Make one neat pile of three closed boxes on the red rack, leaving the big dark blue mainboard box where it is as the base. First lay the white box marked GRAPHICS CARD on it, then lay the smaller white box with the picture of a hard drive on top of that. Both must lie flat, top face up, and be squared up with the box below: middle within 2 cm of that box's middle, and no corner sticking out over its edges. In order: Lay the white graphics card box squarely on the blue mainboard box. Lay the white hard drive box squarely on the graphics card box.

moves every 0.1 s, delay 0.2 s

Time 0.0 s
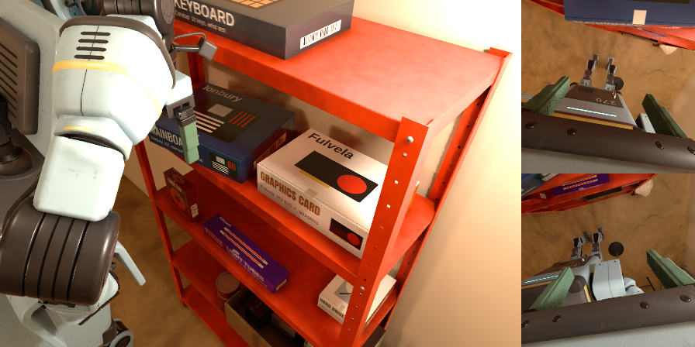C541 R462593376500600499571500430110e450576310 L427605433500600501571500429110e362578466

hold
R504502500501500499500 L498501501
R510506501503501498500e514508496 L495503503
R522512502506502496500e521515491 L489506506
R536519504510503494500 L484509510
R546524506514505494500 L479512513
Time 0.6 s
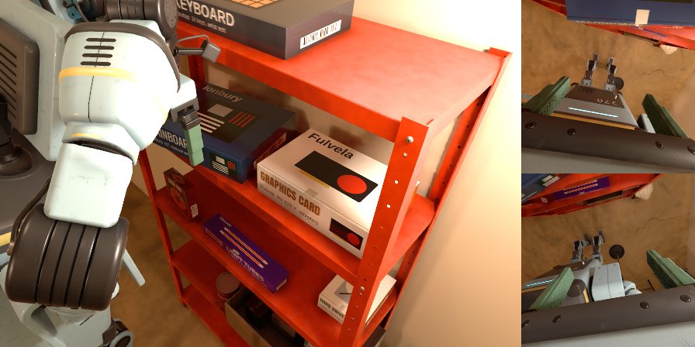C541 R469597377504600506570501429110e454580308 L423607435500600501571500429110e360578469

R552527509519507495500 L474514515
R555528514523511498500 L471516516e471505522
R555527520526515502500 L470517518e469506521
R555525524528518507500 L469518519e468509522
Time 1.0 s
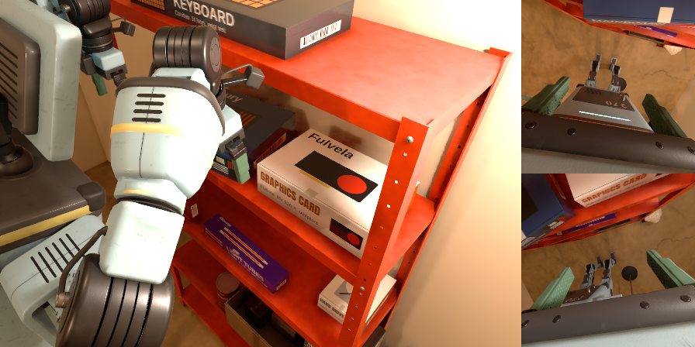C541 R488607381511595529563516424110e465593299 L413613441500600501571500429110e349580478

R555522527530520512500 L469518519e469512522
R556516527531522516500 L470517518e472512518
R557508525533523519500 L473515516
R555501522533523519500 L476513513
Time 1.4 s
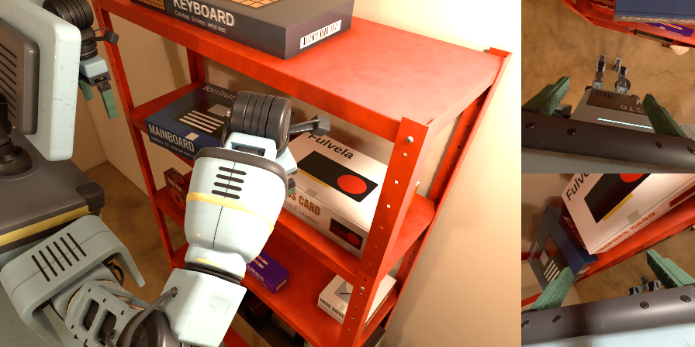C541 R512616392511577563534557425110e476609294 L400620449500600500571500429110e335585488

R551496519530523517500 L481510510
R541497517524518513500 L487507507
R528502515517512508500 L493503505
R517507514510506504500 L497501502
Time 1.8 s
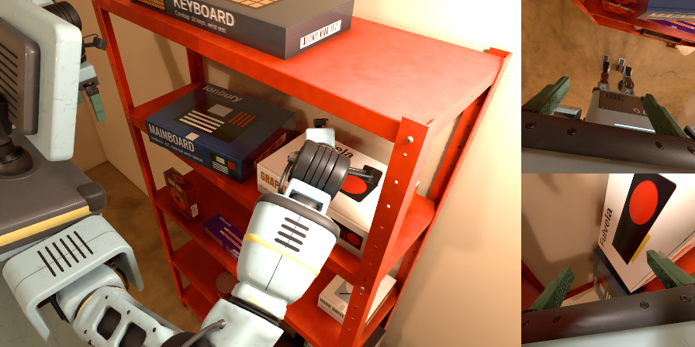C541 R533616400519548586496588452110e481619294 L392625453500600500571500429110e327590492

R508509513
R504507509501501500500
hold
hold
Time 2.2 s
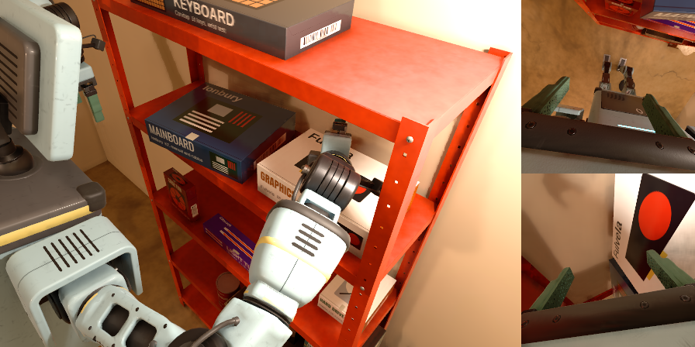C541 R538620405523541588490591460110e483620296 L391625454500600500571500429110e327590493

hold
R500501500
R500503500
R499506500
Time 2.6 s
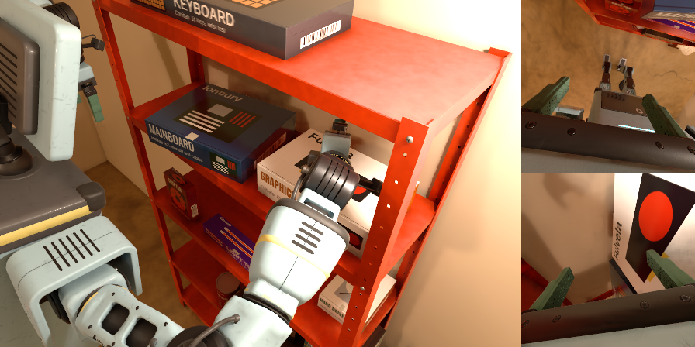C541 R538620405523541588490591460110e483620296 L391625454500600500571500429110e327590493

R499508500
R499509500
R500509500
R500508499
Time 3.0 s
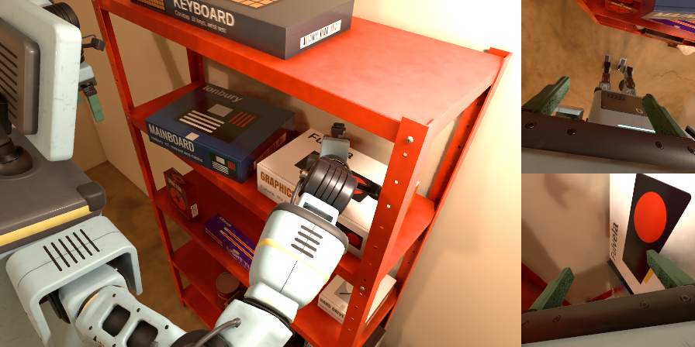C541 R537623405523541588490591460110e483622295 L391625454500600500571500429110e327590493

R496508496
R490507492
R484507487
R480507484
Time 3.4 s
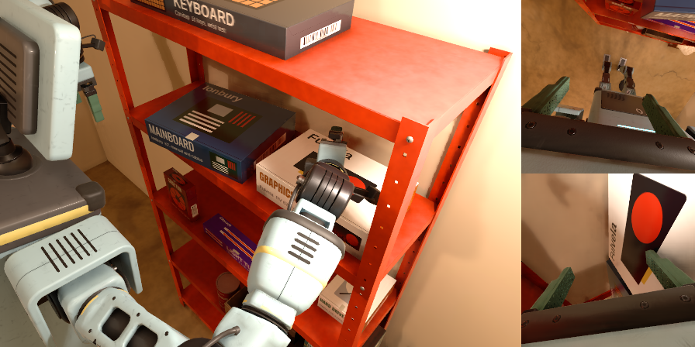C541 R535623404524540589491592462108e483625293 L391625454500600500571500429110e327590493

R478507484 L501500500
R477507484498499502500
R477508484
R478507484
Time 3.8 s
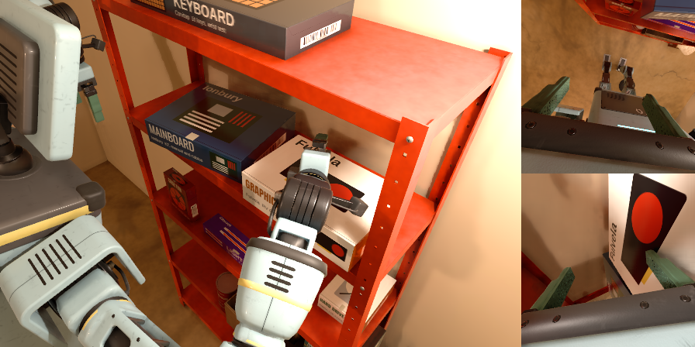C541 R525623396524540589491592461108e483642289 L391625454500600500571500429110e327590493

R482507486
R488508490
R494507496
hold
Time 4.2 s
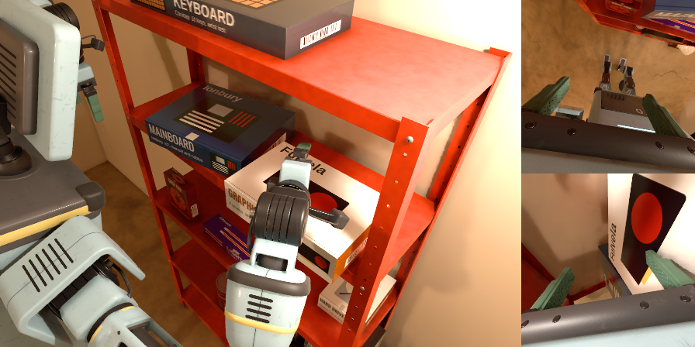C541 R518623390524540589491592461107e485657292 L391625454500600500571500429110e327590493

R500507501
hold
R500506501
R500500501
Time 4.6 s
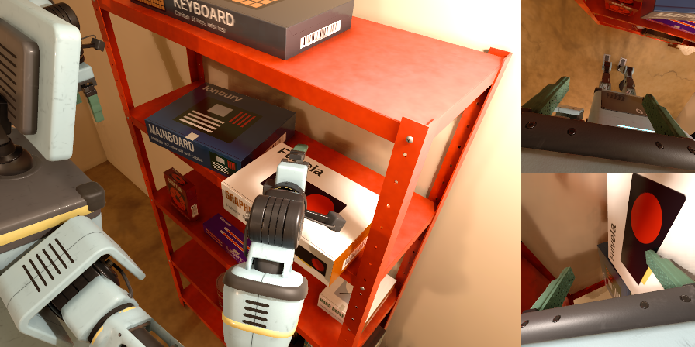C541 R518623390524540589491592461108e485657292 L391625454500600500571500429110e327590493

R500492500
R499486496501499501500
R497484490503498499500
R495490479506496498500
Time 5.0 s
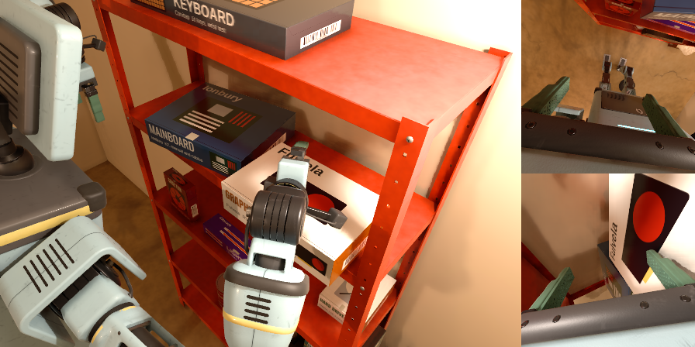C541 R517619389522540589490592461110e485653291 L391625454500600500571500429110e327590493

R495496467509494497500
R495501455513491497500
R494503448515489497500
R494510453514489497500
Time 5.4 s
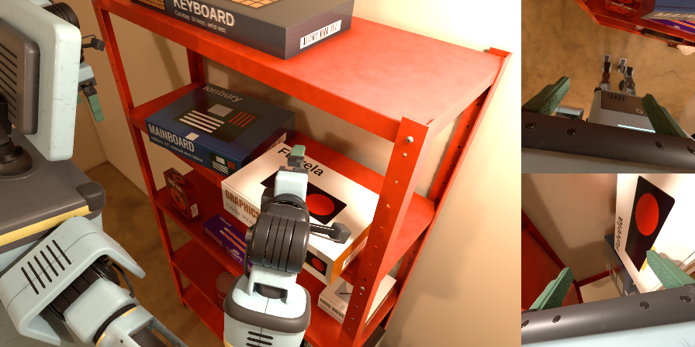C541 R515617373514524596498597476110e485671298 L391625454500600500571500429110e327590493

R496518463511489498500
R500531474509488500500
R503542483507486501500
R504550489505485502500
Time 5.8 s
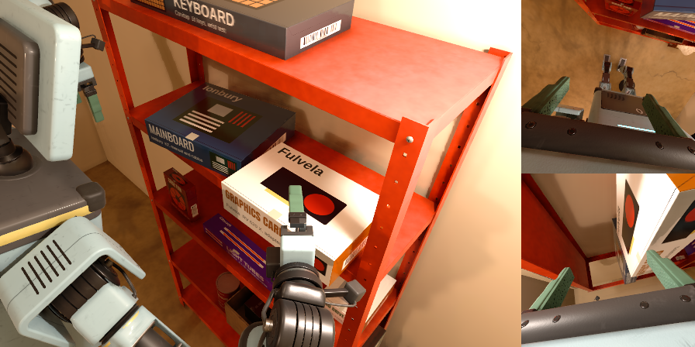C541 R514624359500509600503600491110e481690307 L391625454500600500571500429110e327590493

R505552493504485502500e480523500
R505542496503488502500e481513488
R507529498502492502500e488504487
R513516506501496501500e500497495
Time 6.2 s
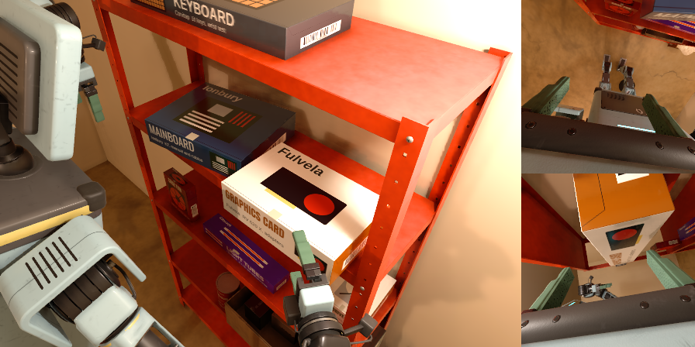C541 R516645356479501598501600499110e474700308 L391625454500600500571500429110e327590493

R520506513
R525501517
R527500518
R523500516
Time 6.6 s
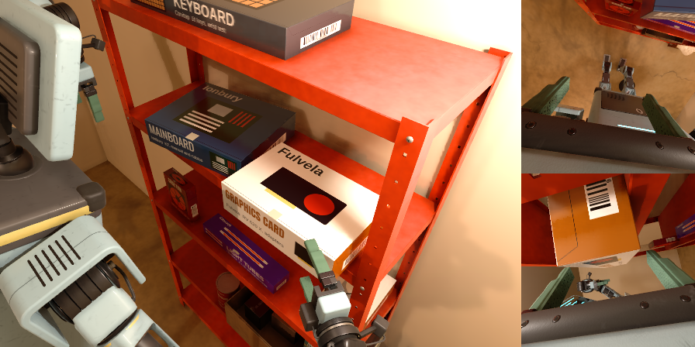C541 R525649361476500597500600500110e477697308 L391625454500600500571500429110e327590493

R517500512
R509500507
R503500502
hold
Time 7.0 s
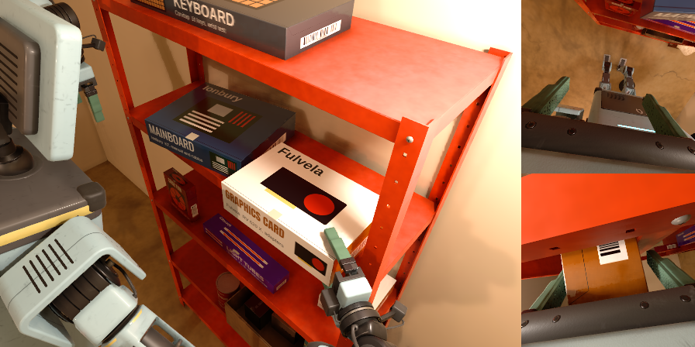C541 R531649365476500597500600500110e481693310 L391625454500600500571500429110e327590493

hold
R500500500500500500460
R500500500500500500460
R500500500500500500460
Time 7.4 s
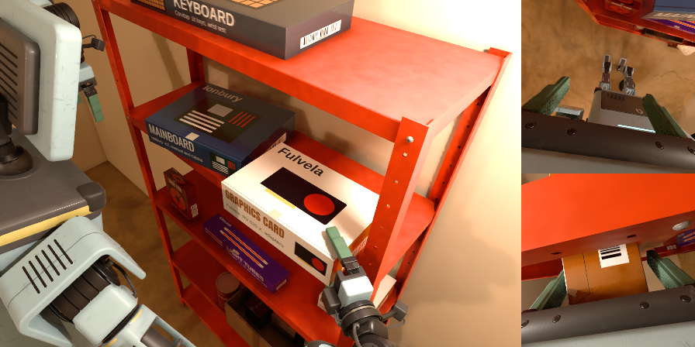C541 R531649365476500597500600500098e481693310 L391625454500600500571500429110e327590493

R500500500500500500460
R500502500500500500490
R500502500500500500490
R500498500500500500490
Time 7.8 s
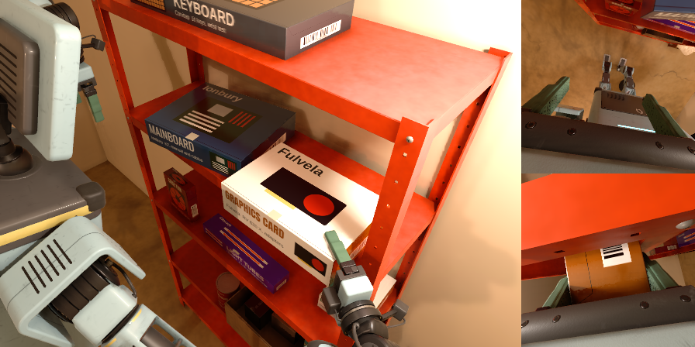C541 R531648365476500597500600500084e481693310 L391625454500600500571500429110e327590493

R500492500
R500478500500500500500
R500464500
R499456500
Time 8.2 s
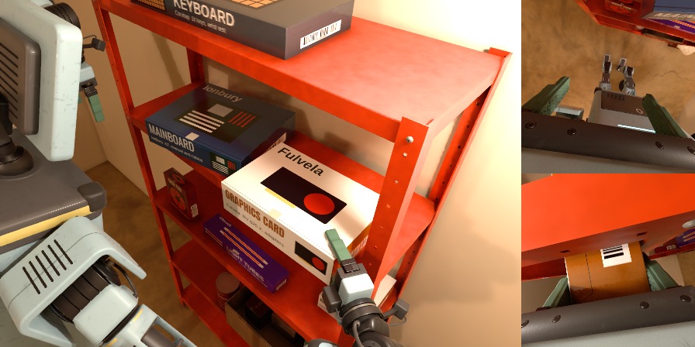C541 R531644365476502597501600498084e483690309 L391625454500600500571500429110e327590493

R500455500
R500462500
R500473500
R500484500502500501500
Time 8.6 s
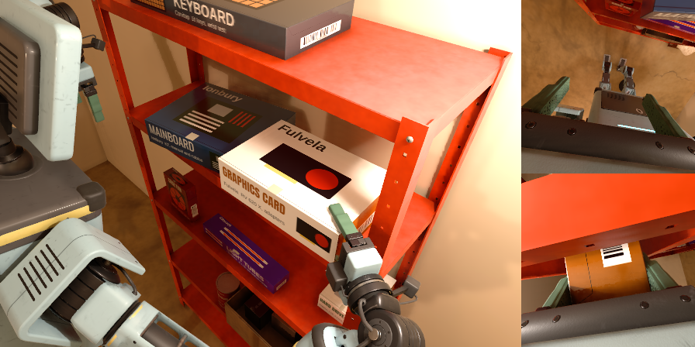C541 R531627365476502597501600498084e488679308 L391625454500600500571500429110e327590493

R500492499
hold
hold
R500499500503500500500
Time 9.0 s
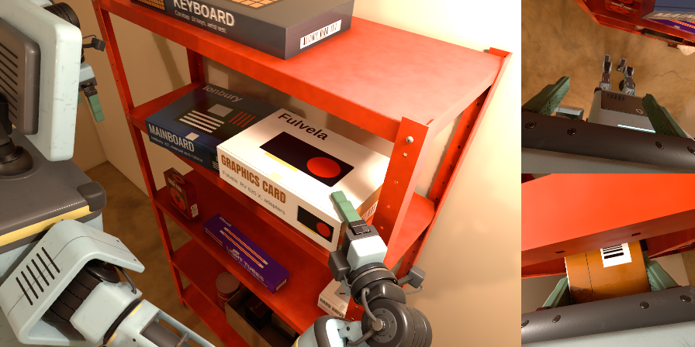C541 R531623365476501597500600499084e489676307 L391625454500600500571500429110e327590493

hold
R500500501502500501500
R497499503
R491498508502499501500
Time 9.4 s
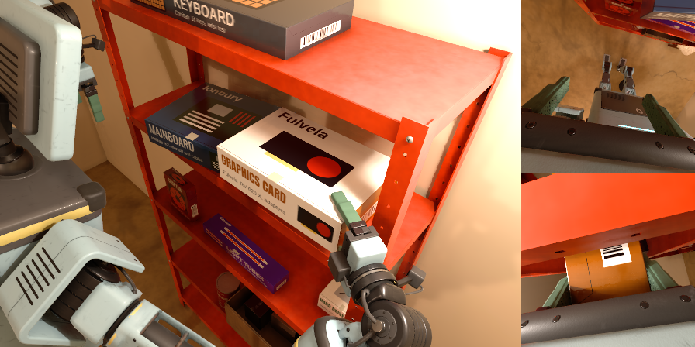C541 R531623365476500597500600500084e489677308 L391625454500600500571500429110e327590493

R482497517502498500500
R471497529502497500500
R461496538501496501500
R455495543501495501500
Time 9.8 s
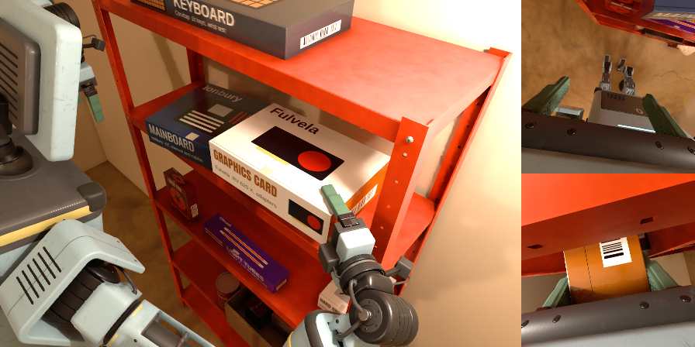C541 R524622373474500597500600500084e488681309 L391625454500600501571500429110e327590493

R453495546501495500500
R453497547502495500500
R454498547502495501500
R454499548501496501500
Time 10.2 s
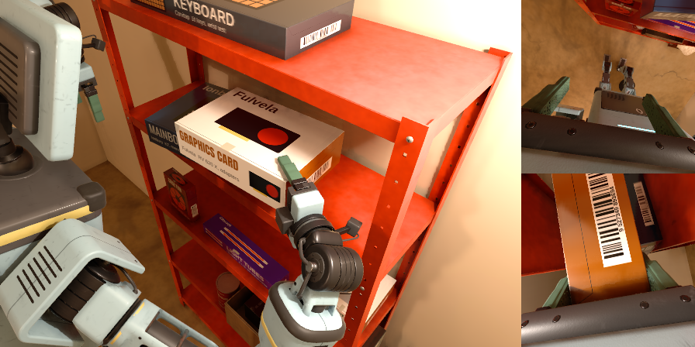C541 R504621392468500595500600500084e488685314 L391625454500600500571500429110e327590493

R455500548501496500500
R455501548502496500500
R459502544502496500500
R465503537
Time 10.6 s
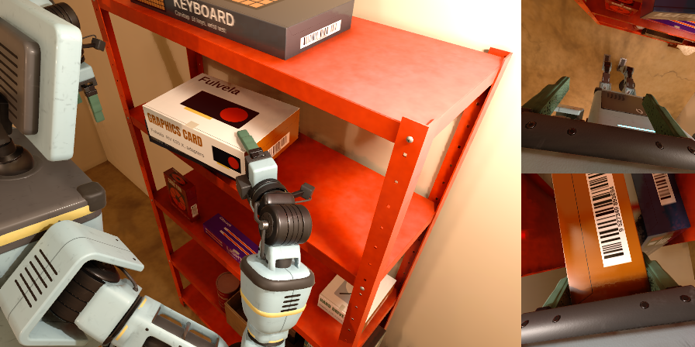C541 R482622416462500593500600500084e491685321 L391625454500600500571500429110e327590493

R475504527501498501500
R485506516
R493505507
R498502502
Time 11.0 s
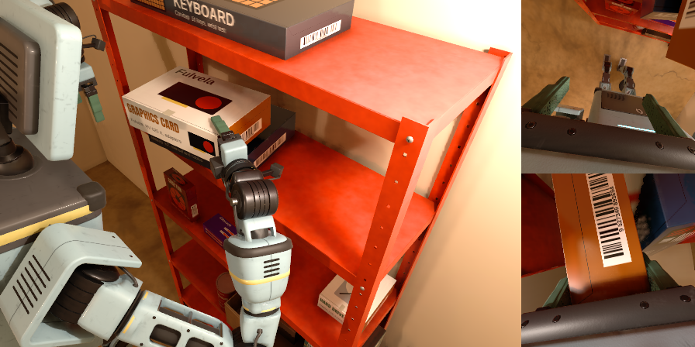C541 R473624426460500592500600500084e493685328 L391625454500600500571500429110e327590493

hold
R500499501
hold
R501502501
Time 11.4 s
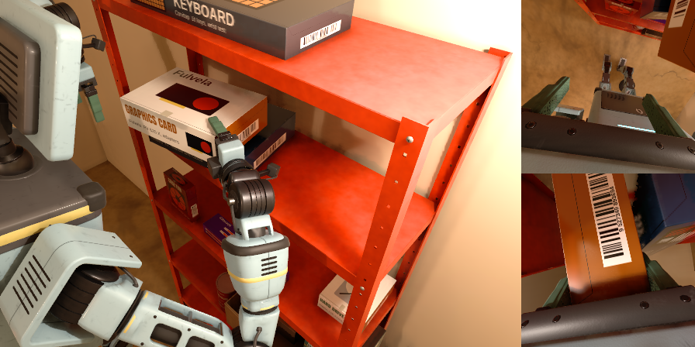C541 R472625426460500592500600500084e493685329 L391625454500600500571500429110e327590493

R502507501502501501500
R502511501
R501511501
R500508500
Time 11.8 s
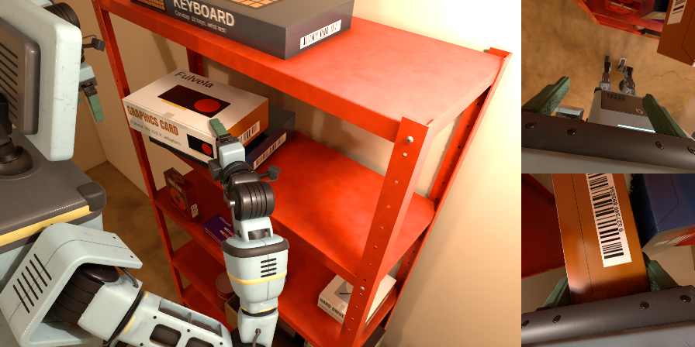C541 R473628427461500592500600500084e491687327 L391625454500600500571500429110e327590493

hold
hold
hold
R500499500502500501500
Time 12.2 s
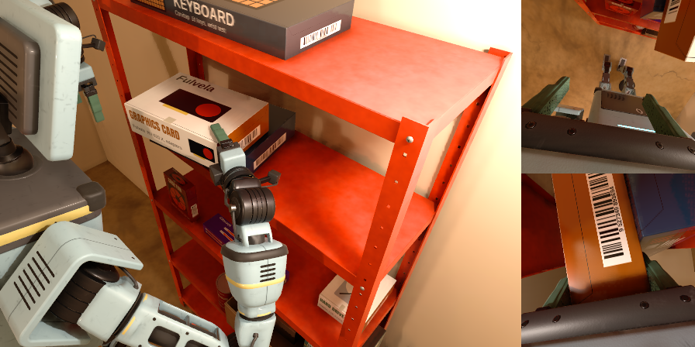C541 R473630427461499592500600501084e490689327 L391625454500600500571500429110e327590493

hold
R500499500501500501500
hold
R500500500502500501500
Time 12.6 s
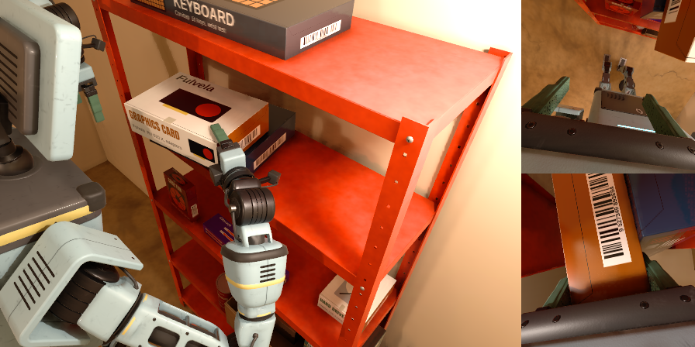C541 R473630427461499592500600501084e490689327 L391625454500600500571500429110e327590493

hold
hold
hold
R500500500500500500526
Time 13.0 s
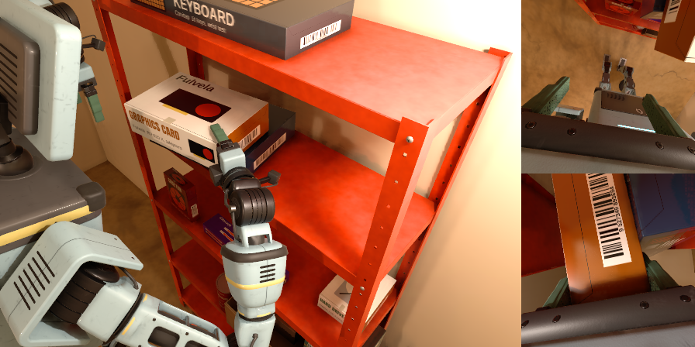C541 R473630427461499592501600502084e490690327 L391625454500600500571500429110e327590493

hold
hold
hold
R499500499500500501500
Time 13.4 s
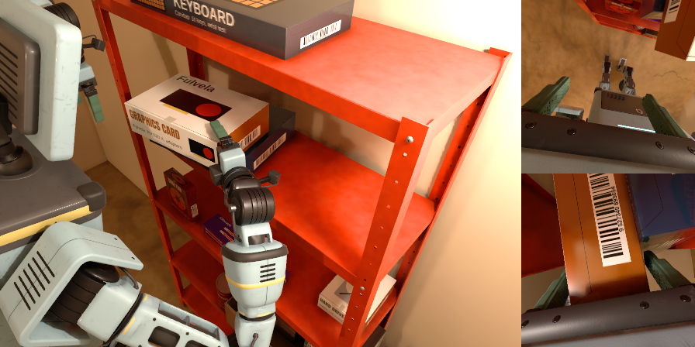C541 R473630427461499592501600501110e490689327 L391625454500600500571500429110e327590493

R494500494498500501500
R488500487
R481499477
R476498472500500499500
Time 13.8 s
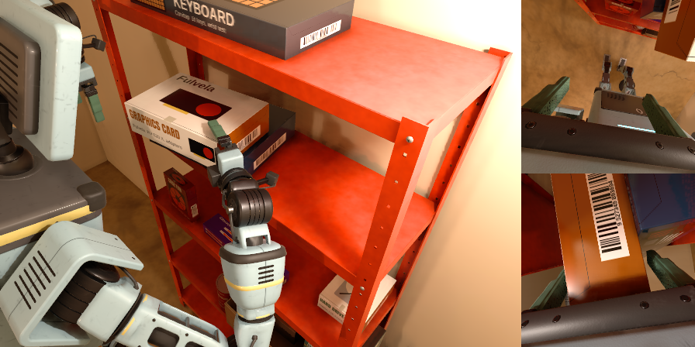C541 R470630423461500592500600500110e489689324 L391625454500600500571500429110e327590493

R476498478498500496500
R480498489495500492500
R483497499493500488500e515465493
R484496505491500485500e520449492
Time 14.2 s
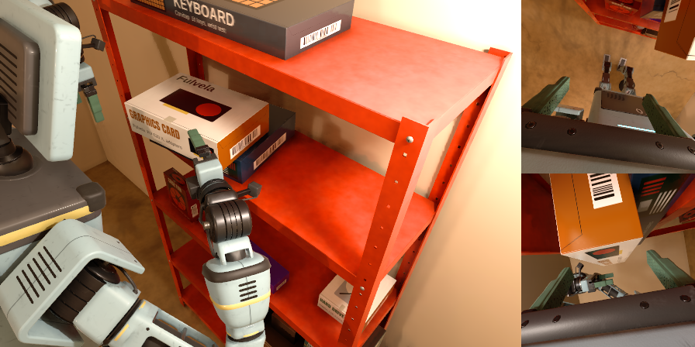C541 R460629415462508592508600495110e489685316 L391625454500600500571500429110e327590493

R485496506490499484500e520448502
R487497506490499484500
R487497507490498484500
R486496507489498483500
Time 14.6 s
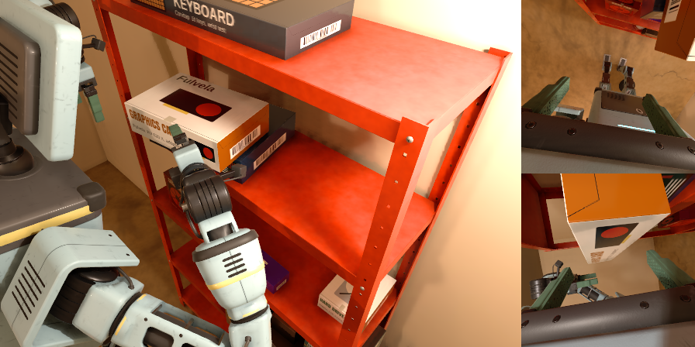C541 R454627418465530589532593481110e497665318 L391625454500600501571500429110e327590493

R485496508488498480500
R484496508487497479500
R484497509486498475500
R485498509485500469500
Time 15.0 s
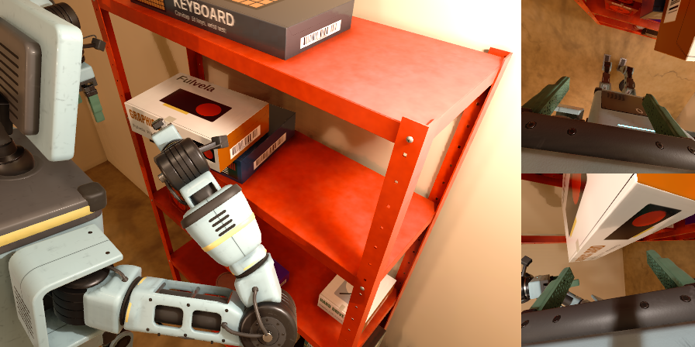C541 R447626421475555579558574466110e503650337 L391625454500600501571500429110e327590493

R488499509484502465500
R496501507482505462500
R502503505482507463500
R504503503484507473500e476453523
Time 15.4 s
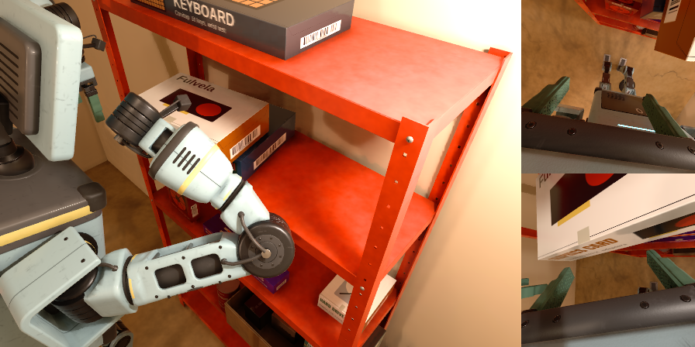C541 R444626425508576565582532452110e498624360 L391625454500600500571500429110e327590493

R504503502488505485500e484467506
R503501500494502494500
hold
hold
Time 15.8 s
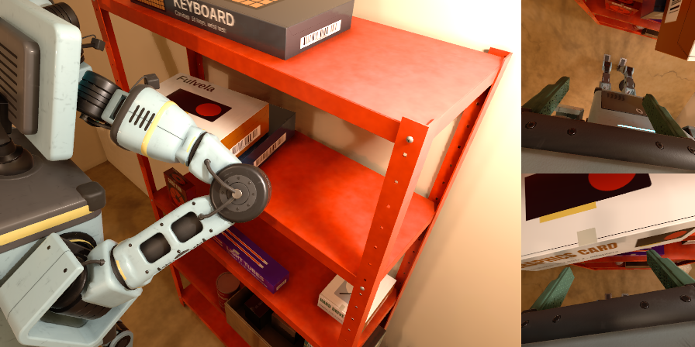C541 R445627426534581549582500443110e491610366 L391625454500600500571500429110e327590493

hold
R503500505
R507501510e500500498
R510501515e500495492
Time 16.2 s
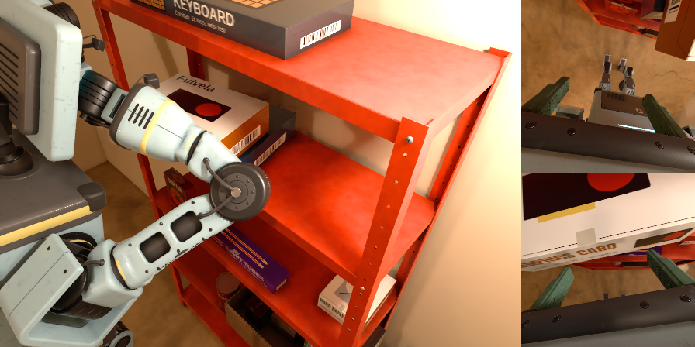C541 R446627426533581549583500444110e491610366 L391625454500600500571500429110e327590493

R512500518e497492493
R512500520e498493494
R513500520e497492494
R513500519501500499500e497493496
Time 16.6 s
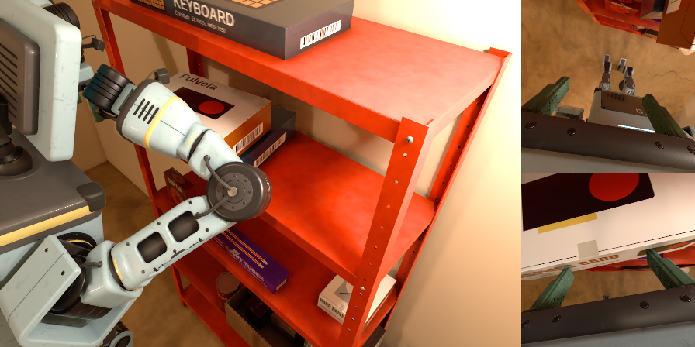C541 R450627434533581549583500444110e490607363 L391625454500600500571500429110e327590493

R513501519e499498500
R513500520
R512500520
R511501517
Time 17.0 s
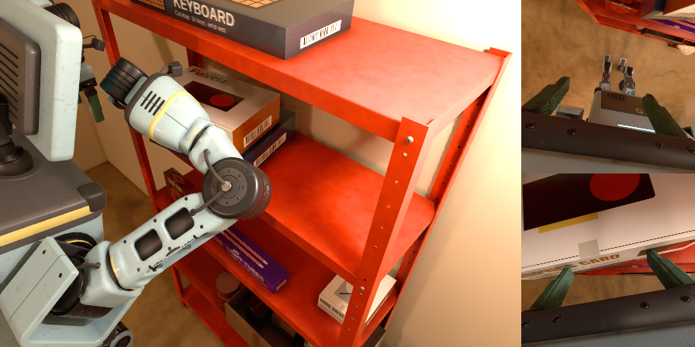C541 R456627442534580549583500444110e490606363 L391625454500600501571500429110e327590493

R509500512
R505500506
R501500502
hold
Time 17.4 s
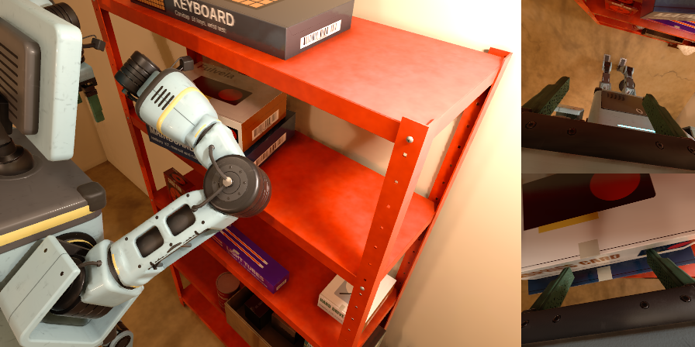C541 R460628447534580549583500444110e490608366 L391625454500600500571500429110e327590493

hold
R496500494
R493501487
R494503480502500502500
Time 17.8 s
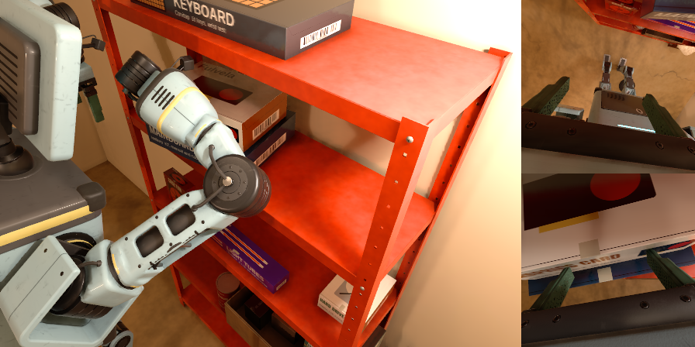C541 R459628446534580549583500444110e490607366 L391625454500600500571500429110e327590493

R499507475504500504500
R510515468506500508500
R521522462508501512500
R527527458510501515500e519545427
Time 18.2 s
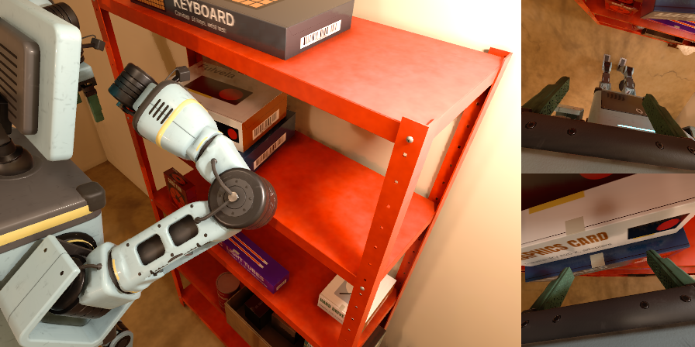C541 R459631436529579554582508444110e495612355 L391625454500600500571500429110e327590493

R528528456510500516500e509549416
R527529458509501516500e495545414
R527531460508502517500
R527533462509504517500
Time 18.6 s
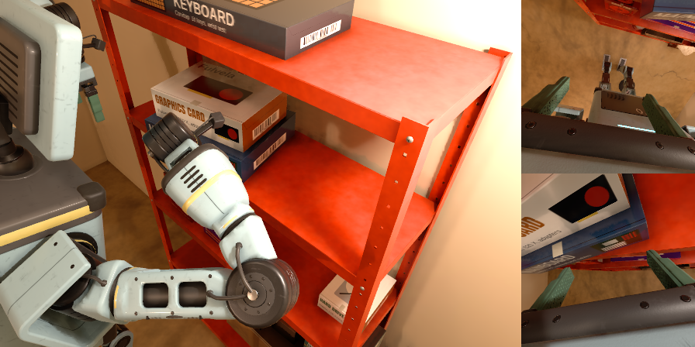C541 R471643418512575565577535446110e499632320 L391625454500600500571500429110e327590493

R528537463510506517500
R527541465511507517500
R527544467512509516500
R528547470514512515500e447506453
